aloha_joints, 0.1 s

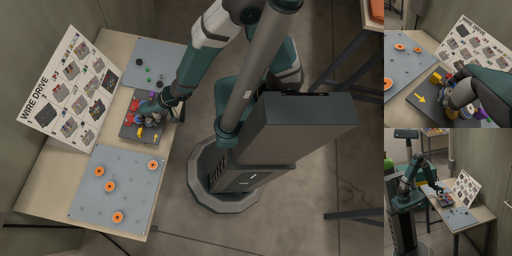R joints -92 29 136 -23 15, 23 445 957, -16 3 -99, 18 98 1, 14, tips 17 28 124, 16 71 126, 6 44 74. Torso joints 728. Base. Camera -374 330 1827, 39 -5 -92, -2 -100 5
[-1.602, 0.498, 2.377, -0.401, 0.262, 0.15, 0.017, 0.028, 0.124, 0.016, 0.071, 0.126, 0.006, 0.044, 0.074, 0.728, 0.000, 0.000, 0.000]

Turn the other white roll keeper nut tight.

[-1.566, 0.490, 2.395, -0.407, 0.257, 0.14, 0.016, 0.026, 0.124, 0.015, 0.067, 0.126, 0.006, 0.044, 0.074, 0.728, 0.000, 0.000, 0.000]
